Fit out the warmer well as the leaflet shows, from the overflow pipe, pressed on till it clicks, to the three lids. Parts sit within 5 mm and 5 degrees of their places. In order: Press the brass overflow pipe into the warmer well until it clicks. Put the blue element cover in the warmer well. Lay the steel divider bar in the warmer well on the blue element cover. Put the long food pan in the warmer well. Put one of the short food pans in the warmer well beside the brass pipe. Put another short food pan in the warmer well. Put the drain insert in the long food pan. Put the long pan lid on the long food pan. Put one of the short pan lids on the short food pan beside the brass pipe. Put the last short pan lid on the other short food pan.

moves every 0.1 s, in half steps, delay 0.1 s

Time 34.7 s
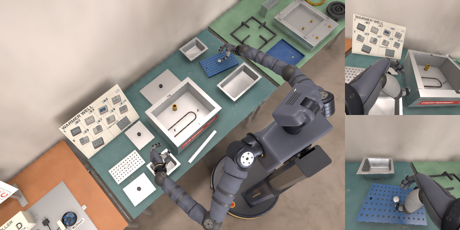C568 R575910522457590491481500598046t515516624i524577625m507577625r490540566l478539560e658850448 L480883353543564563583500444044t515483624i523424625m506423625r490459566l479461560e537842255

R497518500
R494538499
R490554498500502500500
R489558499t500504500i500496500m500496500
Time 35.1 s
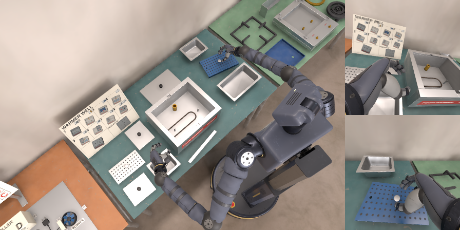C568 R574915522457590491481500598046t515516624i524577625m507577625r490540566l478539560e653851446 L480883353543564563583500444044t515483624i523424625m506423625r490459566l479461560e537842255

R492550499t500512500i500488500m500488500
R496534501t500512500i500488500m500488500
R500518500t500511500i500487500m500488500
Rt500509500i500494500m500495500
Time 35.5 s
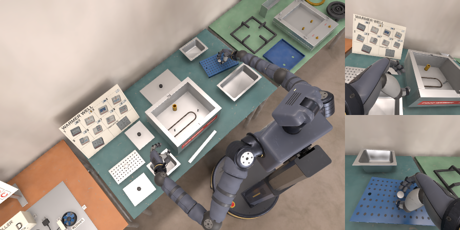C568 R572925521457590492482500598023t515527624i524566626m507566625r490540566l478539560e645851444 L480883353543564563583500444044t515483624i523424625m506423625r490459566l479461560e537842255

Rt500501500i500494500m500494500
Rt501508497i499495498m499495498r500500499l501500499
Rt502519493i498490496m499491495r500500497l501500497
Rt503528488i498487494m499488493
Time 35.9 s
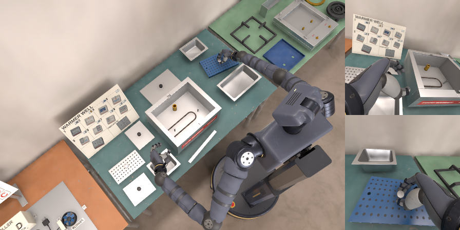C568 R573925521457590492482500598017t515529624i524561626m506562626r490540566l479539559e645852444 L480883353543564563583500444044t515483624i523424625m506423625r490459566l479461560e537842255

Rt503527490i498487495m500489495r500500497l501500497
Rt503527490i498486495m500488495r500500497l501501497
Rr500500497
Rr500500497l500500498
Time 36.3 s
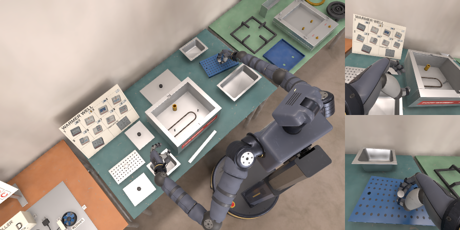C568 R573925521457590492482500598016t515531624i524561625m506561625r490540562l479539556e645852444 L480883353543564563583500444044t515483624i523424625m506423625r490459566l479461560e537842255

R498488501r500500497l500500498
R497468500
R491440489501498502500
R483418470501496502500r500501498l500501499
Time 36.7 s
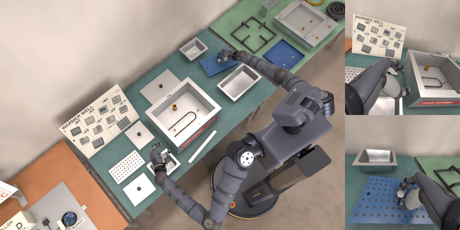C568 R572921521457590492482500598015t515531624i525561625m507562625r490540559l479540553e651852445 L479883353543564563583500444044t515483624i523424625m506423625r490459566l479461560e537842255

R471406454500496500500
R463404445500496500500e537488514
R458408441498494501500i496486495r499501499l500501499
R455414438498494501500
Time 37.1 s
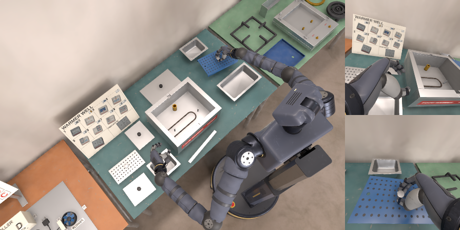C568 R566902511457590491479499598015t515531624i525561625m507562625r490541557l478541552e660851447 L480883353543564563583500444044t515483624i523424625m506423625r490459566l479461560e537842255

R453418432498494501500
R449422428500494500500i498485495r500502499
R447426425500492500500
R444432422
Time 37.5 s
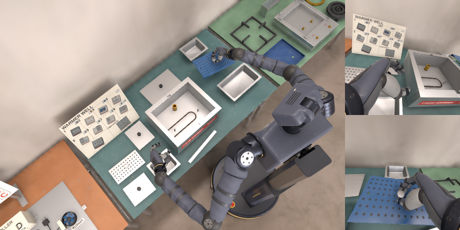C568 R556886497458590490475499597016t515531624i524561626m507562625r490543556l478541551e658849448 L480883353543564563583500444044t515483624i523424625m506423625r490459566l479461560e537842255

R446440420498494501500e466488502
R443446417498492501500e460488501
R444452414499492498500e453490496
R443456410499494498500e447494491
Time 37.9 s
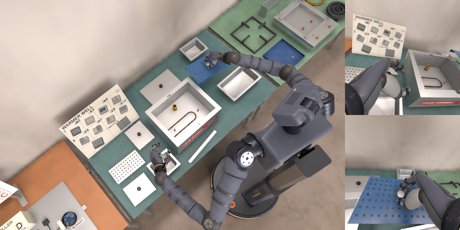C568 R544874479458590487471500596015t515531624i524561626m507562625r490543556l478541551e649848448 L480883353543564563583500444044t515483624i523424625m506423625r490459566l479461560e537842255

R441462411500494500500e443494487
R442472408500494500500e442496482
R440476407500494500500e440496477
R441484404500492500500e439498472
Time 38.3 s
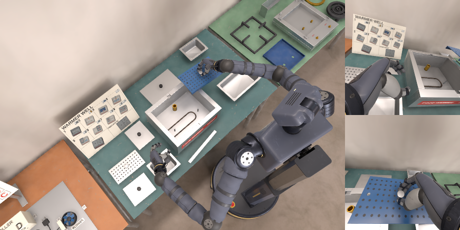C568 R532867460459590486467500594015t515531624i524561626m507562625r490543556l478541551e637847444 L480883353543564563583500444044t515483624i523424625m506423625r490459566l479461560e537842255

R443494404e441500468
R445504403500494500500e441504462
R445514403500494500500e446496469
R449528405498494501500e451478481
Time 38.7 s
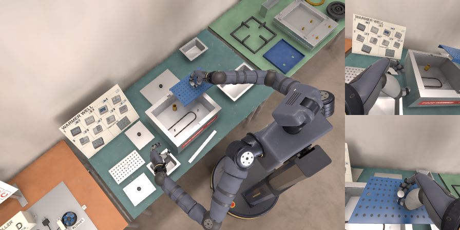C568 R520867439460590484462500593015t515531624i524561626m507562625r490543556l478541551e624846437 L480883353543564563583500444044t515483624i523424625m506423625r490459566l479461560e537842255

R456542410498494501500t505527489i497485494e458468490
R466556417500494500500e462472487
R477572426500494500500e471500474
R488584438e485528466
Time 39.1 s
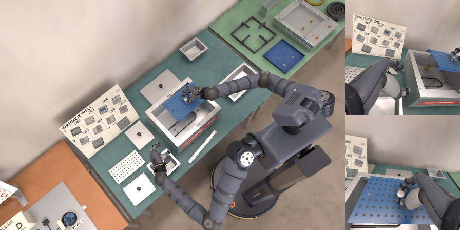C568 R511877420460590482458500591015t515531624i524561626m507561625r490543556l478541551e616842433 L480883353543564563583500444044t515483624i523424625m506423625r490459566l479461560e537842255

R501596450500496500500e498542466
R511600466e509546470
R515588477e514540476
R516564487498498501500e514528486
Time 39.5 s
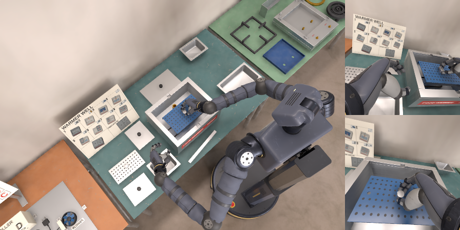C568 R510896411461590481456500590015t515531624i524561626m507561625r490543556l478541551e616849427 L479883353543564563583500444044t515483624i523424625m506423625r490459566l479461560e537842255

R512538496e511516494
R508518501e506508498
Re500502500
hold
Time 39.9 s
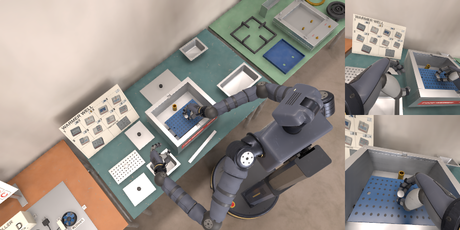C568 R513906410461590480456500590015t515531624i524561626m507561625r490543556l478541551e618854425 L480883353543564563583500444044t515483624i523424625m506423625r490459566l479461560e537841255

hold
hold
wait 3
R502506499503502497500
R502514499505502496500
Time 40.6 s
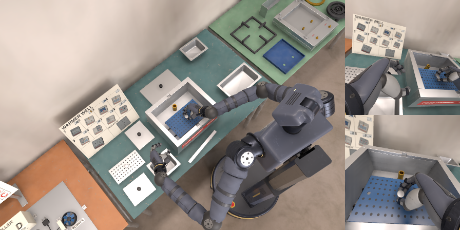C568 R513906410461590480456500590015t515531624i524561626m507561625r490543556l478541551e618854425 L480883353543564563583500444044t515483624i523424625m506423625r490459566l479461560e537842255

R502522499
R501526502
R503526500
R503520500
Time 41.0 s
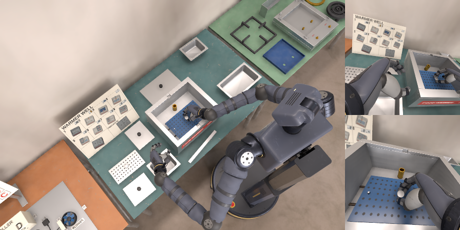C568 R513911410462591482457499590015t515531624i524561626m507561625r490543556l478541551e618855423 L480883353543564563583500444044t515483624i523424625m506423625r490459566l479461560e537842255

R502512499
R500504500
hold
hold
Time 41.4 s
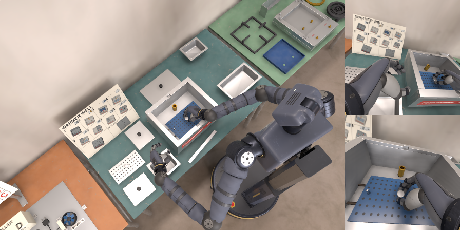C568 R513914410462591482457499590015t516531624i524561626m507561625r490543556l478541551e618856421 L480883353543564563583500444044t515483624i523424625m506423625r490459566l479461560e537841255

R500502500t502520493i498488496m499491497
Rt501507498i499496499m500497499
Rt500499500i500501500m500501500
Rt500498500i500502500m500502500
Rt500497500i500503500m500503500
R500500500t500497500i500504500m500504500
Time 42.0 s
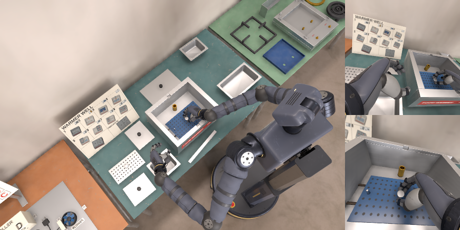C568 R513914410462591482457499590021t515528624i524564626m506564625r490543556l478541551e618856421 L480883353543564563583500444044t515483624i523424625m506423625r490459566l479461560e537842255

Rt500489500i500512500m500513500r500498503l500500503
Rt500491500m500514500l500499503
Rm500508500r500498507l501498506
Rm500501500r500500504l500499503
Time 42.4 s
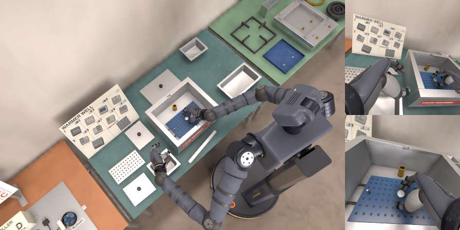C568 R513914410462591482457499590043t515519624i524575626m506577625r490541560l478540555e618856421 L480883353543564563583500444044t515483624i523424625m506423625r490459566l479461560e537842255

Rm500498500r500500503l500500503
Rr500500502l500500502
Rr500500502
Rr500500502
Rr500500502l501500501
hold
Rr500499501
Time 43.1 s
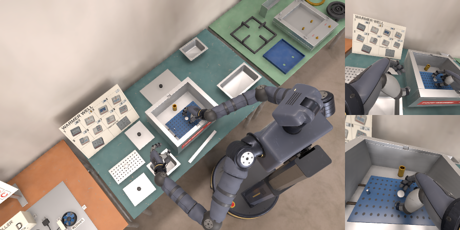C568 R513914410462591482457499590043t515518624i524576626m506575625r490540566l479540559e618856421 L480883353543564563583500444044t515483624i523424625m506423625r490459566l479461560e537842255

Rl500499501 Li501499500
Lt500503501i500495502m500505499
Lt499512502i497486502m499520488
Lt500522501i495477500m499527472
Lt500524498i493479498m500525458
Lt500517497i494485497m501511467
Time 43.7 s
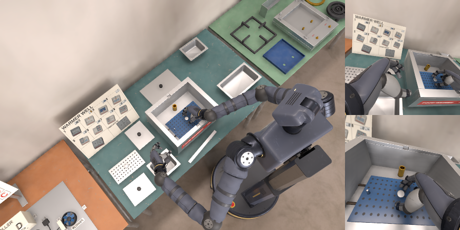C568 R513914410462591482457499590043t515518624i524576626m506575625r490540566l478539560e618856421 L480883353543564563583500444059t515500626i520404627m505449603r490459566l479461560e537842255

Lm501504480
Lt500503499i499498499m500501492
hold
R500496500 L504500499t500497501i500504501
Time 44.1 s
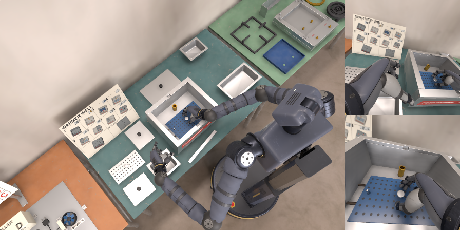C568 R513914410462591482457499590043t515518624i524576626m506575625r490540566l478539560e618856421 L480883353543564563583500444071t515512623i515396624m506456576r490459566l479461560e537842255

R500480500 L522496495498502501500t501488502i500511501e519508495
R504458502 L542494489497502503500t501484501i500511500e544518490
R523438510500498500500e518480542 L570492485495502504500t500488500e574532489
R545426518498496501500e538478559 L594494483494504505500t500491499i500508499e600542494
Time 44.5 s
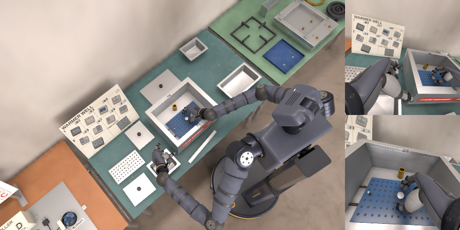C568 R513908410462591482456499590043t515518624i524576626m506575625r490540566l478539560e619854426 L486882351543566562582500443050t516498625i515410626m506456575r490459566l479461560e546845254

R564424525497494503500e557480567 L605502487492504506500t500489500i500512500e615550505
R575428532497494503500e568480568 L607514493492506506500t500487500i500512500e616550517
R580436536497492503500e578478565 L601528501491506505500t500488500i500511500e602530515
R583442539497492503500e585476560 L594542509491506505500t500492500i500505500e589518515
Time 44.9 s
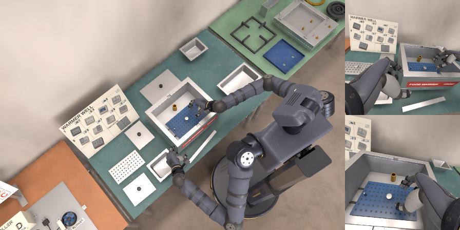C568 R527892415461590480453499588043t515518624i524576626m506575625r490540566l478539560e633850440 L508884349541571557580501441031t515485625i515422625m506456575r490459566l479461560e570854256

R585448542497492503500e592476557 L585556519491506508500t500499500i500504500e576516518
R589454544497492503500e599474549 L577566528491506508500t500498500e562518522
R592460544497492503500e606472543 L564574538491506505500t500498499i500505499m500500499e540520524
R593464546497490503500e613468535 L554578544491506505500t501489498i501512498m500500497r500500498l500500498e511516517
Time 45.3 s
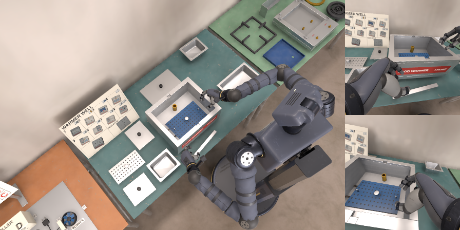C568 R545881424460588476448500585043t515518624i524576626m506575625r490540566l478539560e654844451 L525897353540577550578500437023t515480624i515427625m506457575r490459566l479461560e584858261

R593468546497490503500e617464527 L540582550492506506500t500497500i500503500m500500499r500501500l500499500e486516511
R593472546495492504500e620460519 L530580550492504506500t499502501i499496501m500500501l500500501e478524518
R595476547495492504500 L520562541494502505500t499505501r500500501l500500501e489528524
R594476550497490503500 L511542530495502504500e489522519
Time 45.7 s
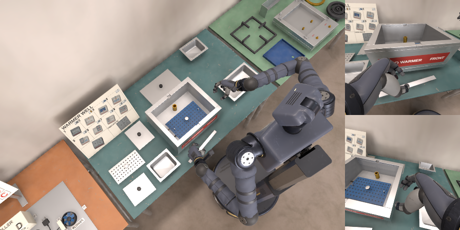C568 R565875434459587471443500582043t515518624i524576626m506575625r490540566l478539560e679836455 L533914363539581544576500435019t515477624i515430625m506457574r490460566l479461560e581863265

R596478549497490503500 L505520516e492510509
R595480547495492504500
R595482547497492505500
R596484549498492504500
